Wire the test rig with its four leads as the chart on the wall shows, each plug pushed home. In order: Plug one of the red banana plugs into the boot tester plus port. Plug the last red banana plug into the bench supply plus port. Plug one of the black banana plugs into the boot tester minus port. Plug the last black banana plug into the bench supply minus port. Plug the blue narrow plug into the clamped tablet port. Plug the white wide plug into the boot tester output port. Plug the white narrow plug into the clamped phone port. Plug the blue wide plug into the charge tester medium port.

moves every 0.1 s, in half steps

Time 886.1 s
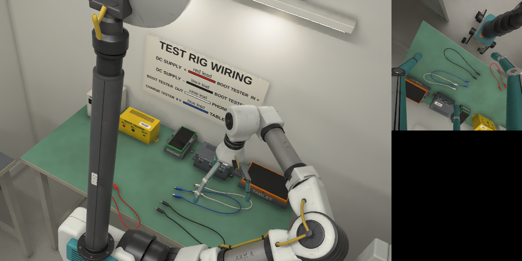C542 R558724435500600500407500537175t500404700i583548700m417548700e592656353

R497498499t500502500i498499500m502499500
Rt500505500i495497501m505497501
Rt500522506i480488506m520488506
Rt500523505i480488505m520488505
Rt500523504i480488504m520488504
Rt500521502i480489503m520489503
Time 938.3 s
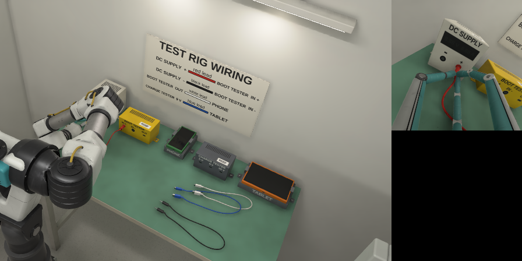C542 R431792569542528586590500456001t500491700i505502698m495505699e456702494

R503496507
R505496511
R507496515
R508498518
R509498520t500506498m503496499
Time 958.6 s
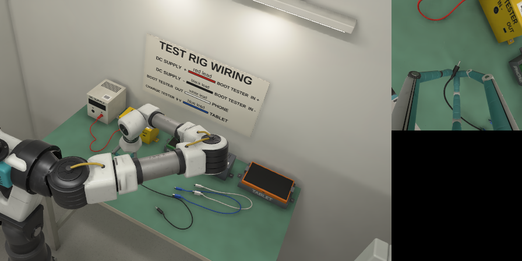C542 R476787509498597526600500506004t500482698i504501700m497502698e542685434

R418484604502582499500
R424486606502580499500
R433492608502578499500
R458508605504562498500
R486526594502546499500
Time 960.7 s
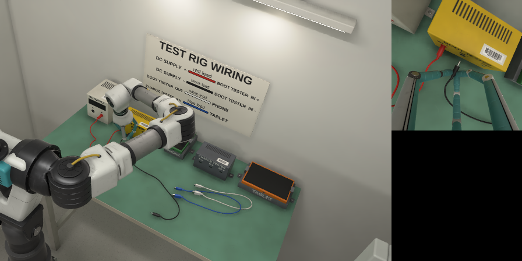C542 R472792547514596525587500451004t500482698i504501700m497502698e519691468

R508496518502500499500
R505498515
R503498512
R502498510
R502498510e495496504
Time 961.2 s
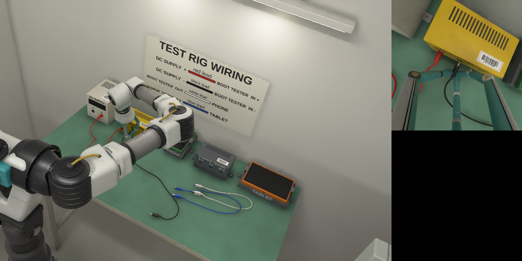C542 R473792550514596525587500451004t500482698i504501700m497502698e518692469

R502498510
R504496509
R504496509t500517495i475487487m523487488
Rt500519494i472485485m526485486
Rt500522493i469483483m529484484
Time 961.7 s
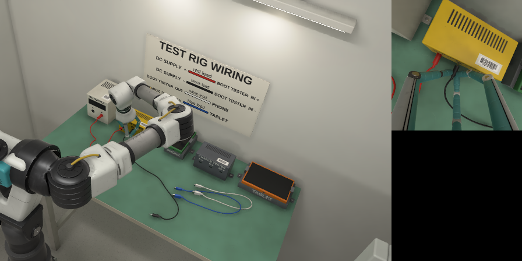C542 R474792552514596525587500451004t500483698i504501699m497502698e517691469

Rt500523492i468483482m530483483
R499498503
hold
hold
Rt500492500i497499497m500500498
Ri506504499m492504500
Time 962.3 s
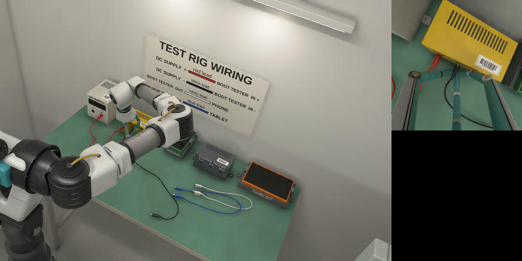C542 R474792552514596525587500451005t500482698i504501699m497502698e517691470

Rt500492499i506505499
Rt500493500i509506501m490506502
Rt500499500i511506502
Rt500502501i513506503
Ri515506503m499501500
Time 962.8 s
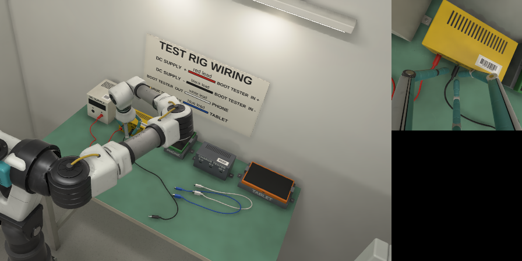C542 R474792552514596525587500451023t500474698i508506698m485508700e517691470

Ri516505504
Rt500501500i517504504
Ri518503503
Ri517502503
Ri516501502
Ri515500501
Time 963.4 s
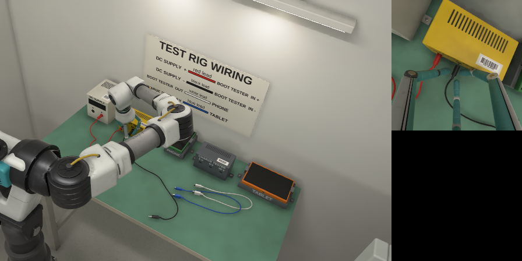C542 R474792552514596526587500451023t500476698i511506699m485509699e517691470

Ri514500501
R502496504502500499500i514500501
R501496502509498496500
R497498499517498490500i515502502
R495500494530498484500i515503502
R490502489542498476500i515505503
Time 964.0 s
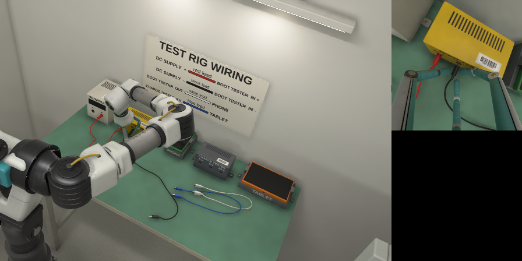C542 R474792552519592535587500451026t500476698i516507699m485509699e518690469

R488506484555496470500i515507503
R484510481564496466500i510507502
R480512481569494464500i500505500
R476512482571494463500i491501499e458558533
R475512483566496467500t500499501i489496498e422530560
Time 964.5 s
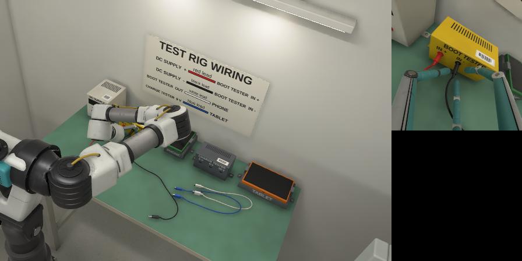C542 R473793551536563569589499454031t500476698i520514701m485509699e515694472

R475512485560496472500t500498501i493495498e365484594
R482508489552496474500i497496499e323454608
R490506492546498476500e307468598
R496500495537500481500e336490569
R498498496525500486500
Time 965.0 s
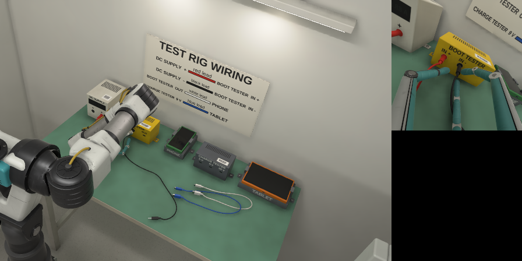C542 R471793550541532585590501456028t500474699i515509699m485509699e486691489

hold
hold
hold
hold
R497498499
Rt500506502i491495499m509495499
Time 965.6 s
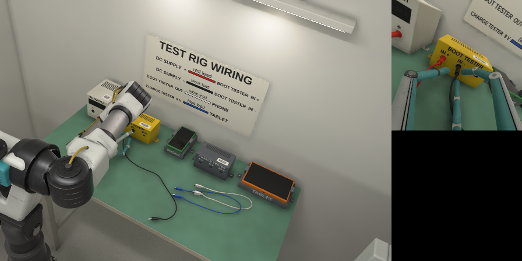C542 R471793550542528586590500456028t500474699i515509699m485509699e479691491

hold
Rt500508501i491494499m509495499
Rt500511499i494496499m506497499
Rt500511498i492495498m507496498
Rt500511498i490494497m509494497
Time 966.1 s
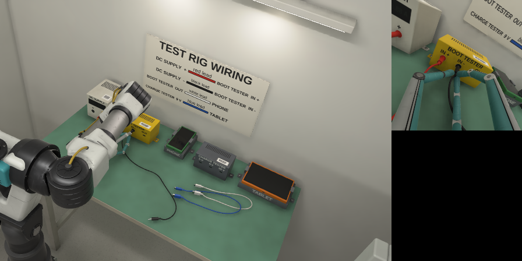C542 R471793550542528586590500456004t500488700i506503699m495503699e479691491

Rt500511498i489494497m510493497
Rt500511498i488494496m511493496
Rt500513497i487493495m512492495
Rt500516494i487493494m512491494
hold
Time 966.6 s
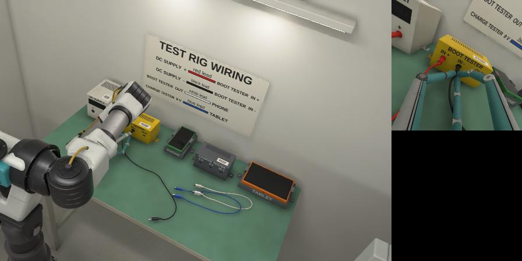C542 R471793550542528586590500456002t500491701i505504700m495504699e479691491

hold
hold
R499496503t500506497m502495497
R499494503t500510496m503493496
R501492506t500514494m504490495
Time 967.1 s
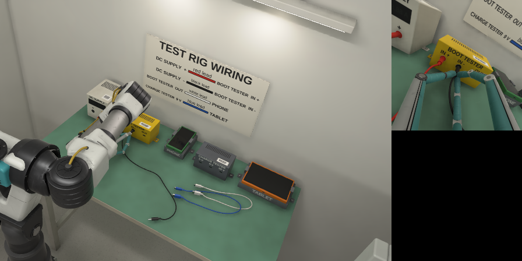C542 R471792550542527586590500456002t500492700i504504699m494505699e479691491

R503494507t500516494m508488495
R504496509i492494496m509486494
R506496513m509486495
R507496515
R508496518
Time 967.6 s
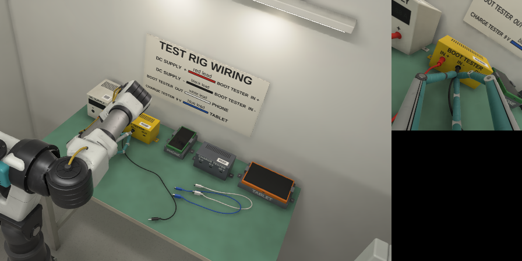C542 R471792551542528586590500456002t500493699i502505698m492504699e480690491

R509496520
R510496522t500503500m506497499
R512496525t500505500m511495498
R514496526t500507500
Rm513493495
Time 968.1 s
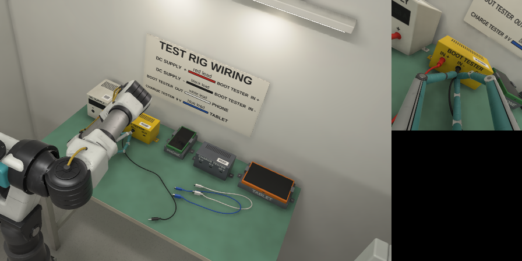C542 R471792551542529586590500456002t500494699i502506698m492506700e480690491

Rm513491494
R511498519i493494497m512489494
Rt500505500m511487494
hold
hold
R509498514
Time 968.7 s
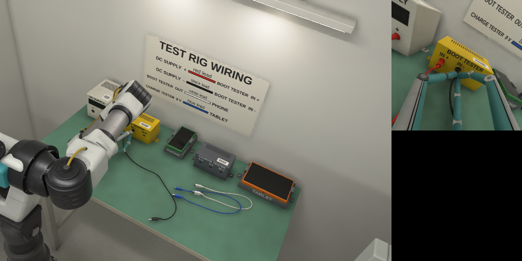C542 R472792552542528586590500456001t500495700i503505698m493506700e480690491

R506498508
R503498503
R502500499i494495497m506493496
R499500498i495496497m509490495
R500500500i496497498m511487494
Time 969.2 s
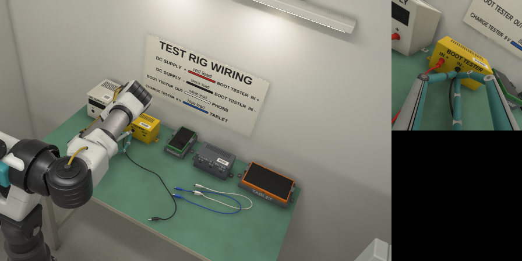C542 R472792551542528586590500456000t500494701i502503697m493506700e480690491

Ri498499499m510486494
Rm510485494
Rm509484494
hold
Rt500493499i510506502m497502500
Rt500495498m496503500
Rt500495498i511506502m495504500
